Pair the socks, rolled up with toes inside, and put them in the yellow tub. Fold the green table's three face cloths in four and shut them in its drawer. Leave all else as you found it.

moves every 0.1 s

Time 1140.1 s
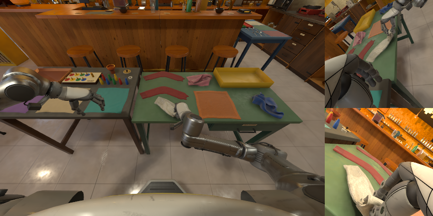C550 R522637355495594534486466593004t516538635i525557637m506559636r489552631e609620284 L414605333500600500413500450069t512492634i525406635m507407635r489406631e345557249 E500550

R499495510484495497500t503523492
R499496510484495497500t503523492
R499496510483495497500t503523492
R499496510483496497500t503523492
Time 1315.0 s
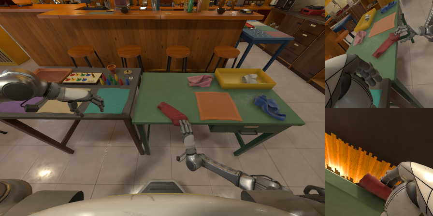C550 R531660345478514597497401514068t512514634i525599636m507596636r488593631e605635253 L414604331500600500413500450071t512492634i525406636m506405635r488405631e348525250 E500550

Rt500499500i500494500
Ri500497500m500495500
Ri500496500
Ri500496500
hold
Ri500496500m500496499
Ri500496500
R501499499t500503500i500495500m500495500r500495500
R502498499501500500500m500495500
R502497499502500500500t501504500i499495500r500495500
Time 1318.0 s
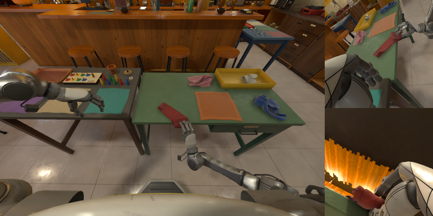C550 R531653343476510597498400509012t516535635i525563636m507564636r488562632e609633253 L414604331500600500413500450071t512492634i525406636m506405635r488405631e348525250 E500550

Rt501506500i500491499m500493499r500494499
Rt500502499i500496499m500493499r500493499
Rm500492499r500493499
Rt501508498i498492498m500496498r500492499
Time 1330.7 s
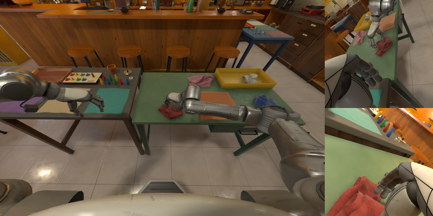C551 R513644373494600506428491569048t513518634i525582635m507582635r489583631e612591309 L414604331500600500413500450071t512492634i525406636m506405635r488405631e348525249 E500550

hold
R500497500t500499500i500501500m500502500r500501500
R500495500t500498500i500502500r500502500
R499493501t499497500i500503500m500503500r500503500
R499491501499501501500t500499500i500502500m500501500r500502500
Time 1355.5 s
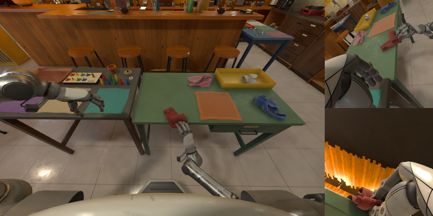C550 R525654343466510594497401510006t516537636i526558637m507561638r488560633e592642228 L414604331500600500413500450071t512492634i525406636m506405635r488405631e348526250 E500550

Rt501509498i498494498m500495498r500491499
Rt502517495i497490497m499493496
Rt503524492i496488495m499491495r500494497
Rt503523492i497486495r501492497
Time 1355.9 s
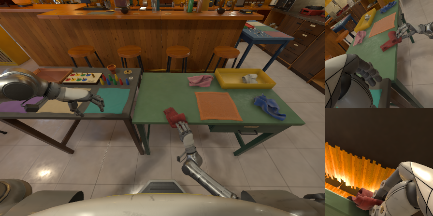C550 R525653343466510594496401509004t516539635i525557637m506560637r488558633e592642228 L414604331500600500413500450071t512492634i525406636m506405635r488405631e348526250 E500550

Rt503522493
Rt502522493r500494497
Rt503522492r500493497
Rt503523492m500490496
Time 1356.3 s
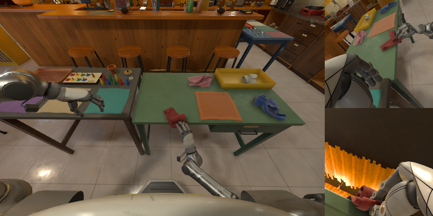C550 R525653343466510594496401509003t516538635i527556636m506560637r488557633e592642228 L414604331500600500413500450071t512492634i525406636m506405635r488405631e348526250 E500550

Rt503523492r501494497
Rt503523492
Rt503523492
Rt503523492r500495498
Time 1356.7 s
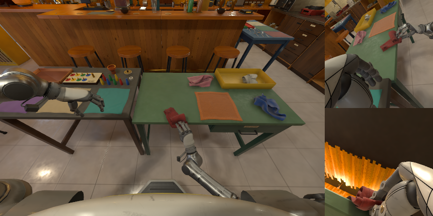C550 R525653343466510594497401509003t516539635i527556636m507560638r489557632e592642228 L414604331500600500413500450071t512492634i525406636m506405635r488405631e348526250 E500550

Rt503523492
Rt503523492
Rt503523492
Rt503523492
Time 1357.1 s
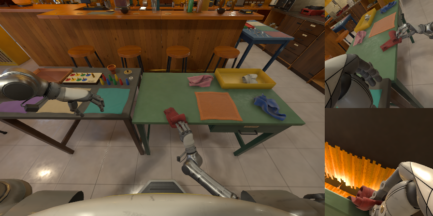C550 R525653343466510594497401509003t516539635i527556636m507560638r489558633e592642228 L414604331500600500413500450071t512492634i525406636m506405635r488405631e348526250 E500550

Rt503523492
Rt503523492
Rt503523492
Rt503523492
Rt503523492
Rt503523492
Rt503523492
Rt503523492
Rt503523492
Rt503523492e486504491
Rt503523492e469507480
Rt503523492e458508476
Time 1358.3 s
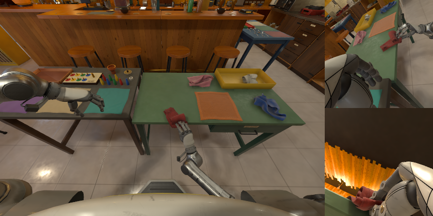C550 R525653343466510594497401509003t516539635i527556636m507560638r489558633e587644224 L414604331500600500413500450071t512492634i525406636m506405635r488405631e348526250 E500550

Rt503523492e456507479
Rt503523492e456506483
Rt503523492e455504486
Rt503523492e455502490
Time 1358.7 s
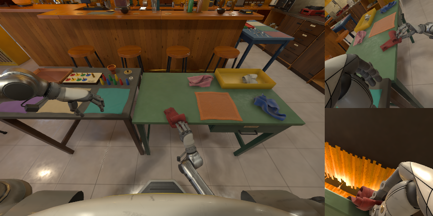C550 R526653343466510594496401510003t516539636i527556636m507560638r489557633e569646217 L414604331500600500414500450071t512492634i525406636m506405635r488405631e348526250 E500550

Rt503523492e456501493
Rt503523492e455499496
R501501501498500500500t503523492e465498498
R501499501496500499500t503523492
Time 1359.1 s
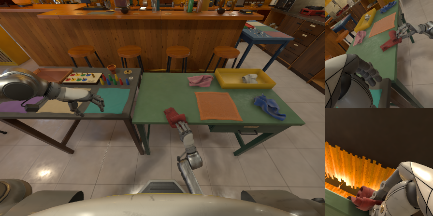C550 R526653343466511594496401510003t516539636i527556636m507560637r489557632e553646215 L414604331500600500413500450071t512492634i525406636m506405635r488405631e349526250 E500550

R501498501493499498500t503523492
R501495501491499497500t503523492m499490495
R500493502488498496500t503523492
R500490503485498495500t503523492
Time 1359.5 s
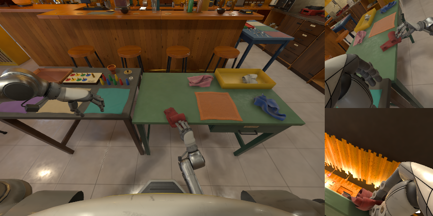C550 R525652343466524591491403522003t516538636i527556636m507559637r489555632e554645211 L414604331500600500413500450071t512492634i525406636m506405635r488405631e348526250 E500550

R500489503484498494500t503523492
R500488503484499494500t503523492i495487495
R500488503484499494500t503523492r500498499
R500488503484498494500t503523492
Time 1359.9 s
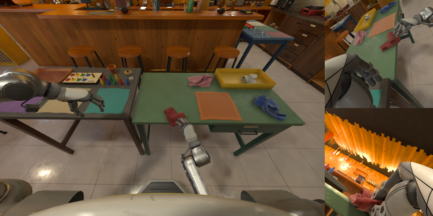C550 R525649345467547582483412544003t516538636i525556636m507559637r489553631e563645209 L414604331500600500413500450071t512492634i525406636m506405635r488405631e348526250 E500550

R499489504484498494500t503524492i497486495
R499490504485498493500t503524492
R499490505485498493500t503524492
R499490505484498493500t503524492
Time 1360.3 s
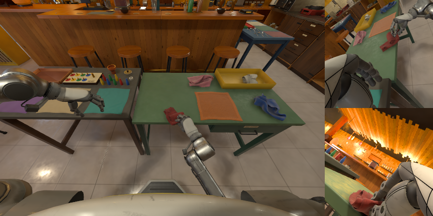C550 R524645346470567568473426562003t516537636i525556636m507558637r489553631e580645219 L414604331500600500413500450071t512492634i525406636m506405635r488405631e348526250 E500550

R498490506484499493500t503524492
R498491506484499493500t503524491
R498492506484498493500t503524491
R498493507484498493500t503524491
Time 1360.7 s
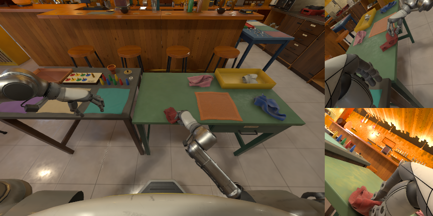C550 R523643348477583550465445576003t516537636i525555636m507558636r489552630e593642237 L414604331500600500413500450071t512492634i525406636m506405635r488405631e348526250 E500550

R497493507484498493500t503525492
R497493508484498492500t503525492
R497493508484498492500t503525492
R496493509484497492500t503525491
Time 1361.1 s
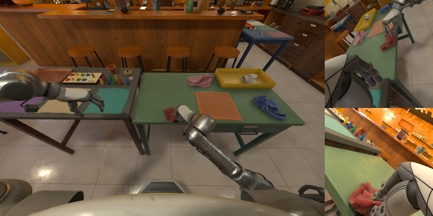C550 R522641351485594529458467585003t516537636i525555636m507558636r489552630e597638258 L414604331500600500413500450071t512492634i525406636m506405635r488405631e348525250 E500550

R496493509484497492500t503525491
R496494509484498492500t503525491
R496495510484498492500t503525491
R495496510485497492500t503525491
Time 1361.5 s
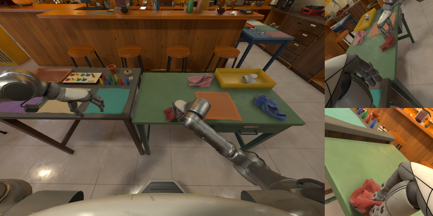C551 R520639354496600506453492588003t516537636i525555636m507558636r489552630e595631278 L414604331499600500413500450071t512492634i525406636m506405635r488405631e348525249 E500550

R495497510485497491500t503525491
R495498509485498491500t503525491
R495499510485498491500t503525491
R495500510485498492500t503525491
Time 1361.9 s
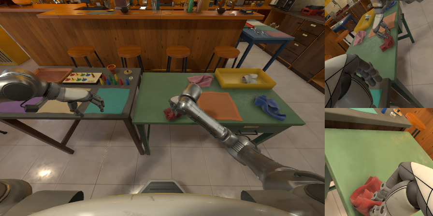C551 R519639357508598485450517585003t516537636i525555636m507558636r489552630e589624294 L414604331499600500413500450071t512492634i525406636m506405635r488405631e348525249 E500550

R495500510485497491500t503525491
R494500510486497491500t503525491e486474534
R494501510486498491500t503525491e491468535
R495502510486498491500t503525491e491466534
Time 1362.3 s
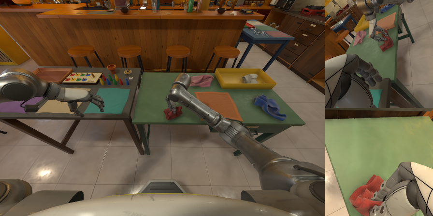C551 R517639361522591465451542577003t516537636i525555636m507557636r489552630e583614308 L414604331499600500413500450071t512492634i525406636m506405635r488405631e348525249 E500550

R495503510486498492500t503525491e487467531
R494504510486498491500t503525491e483467529
R494505509486497491500t503525492e479468527
R494507509486497491500t503525492e474468525
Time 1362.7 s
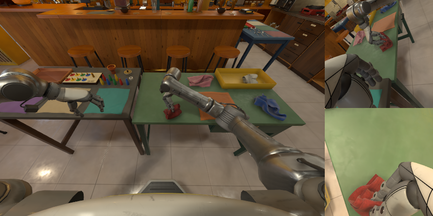C551 R514641364535578448456563564003t516537636i525555636m507557636r489552630e576600320 L414604331499600500413500450071t512492634i525406636m506405635r488405631e348525249 E500550

R495508509487498491500t503525491e472470521
R496508508489498492500t503525491e471473518
R497508507492498494500t503525491e474478513
R498506505494499496500t503525491e478484509
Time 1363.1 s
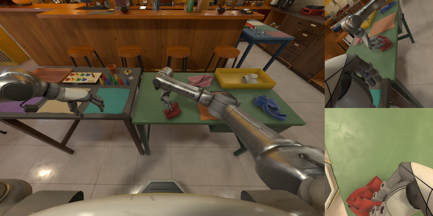C551 R513644367545563437463578550003t516536636i525554636m507557636r489552630e565589328 L414604330499600500413500450071t512492634i525406636m506405635r488405631e349525249 E500550

R499503502497499497500t503525491e484490505
Rt503525491
R501500499500500500500t503526491
Rt503526491
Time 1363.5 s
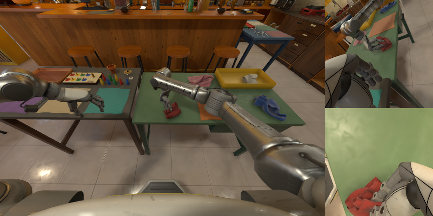C551 R513645368548559435465581547003t516536636i525554636m507557636r489552630e562587329 L415604330500600500413500450071t512492634i525406636m506405635r488405631e349525249 E500550

Rt503526491
Rt503526491
Rt503526491
R501499499t503526491
R501499499501500501500t503525492
R501497500506500504500t502520494i499493497m499496498r500502500
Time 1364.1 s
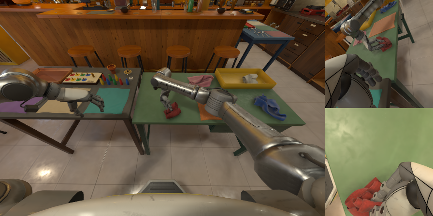C551 R512645368547561436464580548003t516536636i525554636m507557636r489552630e562587329 L415604330500600500413500450071t512492634i525406636m506405635r488405631e349525249 E500550

R502496500510500506500t502512497i500500499m500499499r500504501
R502497500512500508500t501504499i500507500m500504500r500509501
R501498500511501509500t502508498i500504499m500500499r500504501
R500499499511501509500t501505498i500507498m500503499r500505500
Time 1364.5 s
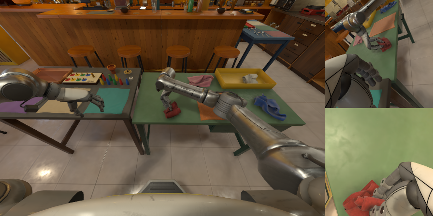C551 R512645370539575447456566561006t516538635i525560636m507560636r489559631e572590327 L414604331500600500413500450071t512492634i525406636m506405635r488405631e348525249 E500550

R499499499511500508500t501506498i500503498m500500499r500501500
R499500500511500508500t500502498i499505499m500503499r500504500
R500500500511500509500
R500500500512500509500t499496499i499505499m500506499r500506500
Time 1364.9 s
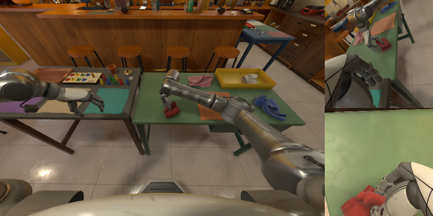C551 R511645370529587460449549570009t517540634i524566634m507564635r489563631e581594323 L414604331500600500413500450071t512492634i525406636m506405635r488405631e349525249 E500550

R501500499512500509500i500503500
R500499499511500509500t499492500i500504501m500506500r500506500
R500499500511500508500t499493500r500505500
R500499500511500508500t498490500i500504501m500505501r500507500
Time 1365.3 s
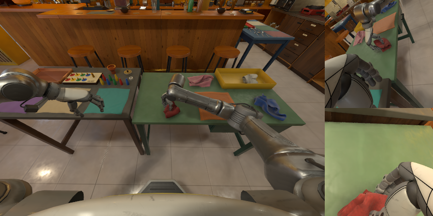C551 R510645371518595475444531577023t515531634i524570635m507570635r489570631e589599317 L414604331500600500413500450071t512492634i525406636m506405635r488405631e348525249 E500550

R500499499511500508500i500502501m500503501r500504500
R500499499512500509500t499492499i500505500m500505500r500505500
R500499500512500509500t499495500i500503500m500503500
R500500500511500509500t499493500i500506500m500505500r500505500
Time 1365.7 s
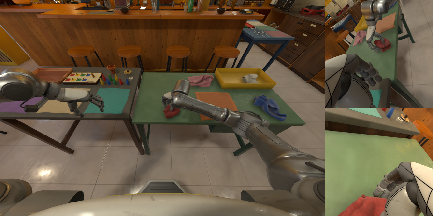C551 R509645372506599491441511580037t514522633i524575635m507575635r489576631e595604311 L414604331500600500413500450071t512492634i525406636m506405635r488405631e348525249 E500550

R500499500511500508500i500504500
R500500500511500508500t499493500i500506500m500506500r500506500
R500499500511500508500t499494500m500505500r500505500
Re506508490
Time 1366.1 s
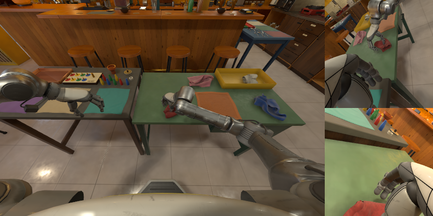C551 R508645373495600506441492580050t513515633i524582636m507582635r489582631e599610304 L414604331500600500413500450071t512492634i525406636m506405635r488405631e348525249 E500550

Rt500498500
Rt500500501
Rt500501501
Rt500502501
hold
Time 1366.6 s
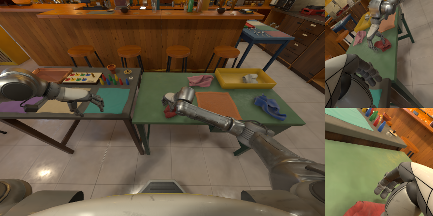C551 R508644373495600507441492580050t513516634i524582636m507583635r489583631e600610303 L414604331500600500413500450071t512492634i525406636m506405635r488405631e348525249 E500550

Rt500502500
Rt500502500
hold
Rt500502500
R500500499501500501500
Rt500502500
hold
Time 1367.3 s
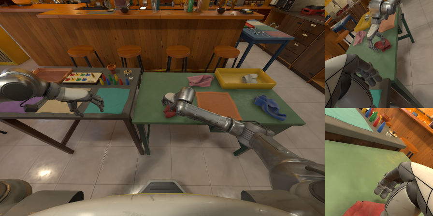C551 R508644373494600507441491580047t513519634i524582636m507583635r489583631e600611303 L414604331500600500413500450071t512492634i525406636m506405635r488405631e348525249 E500550

R501501500500500500500t500501500i500501500m500501500r500501500
R501499500t500499500i500502500
R500497500t500501500i500501500
R500494501t500498500i500503500m500502500r500502500
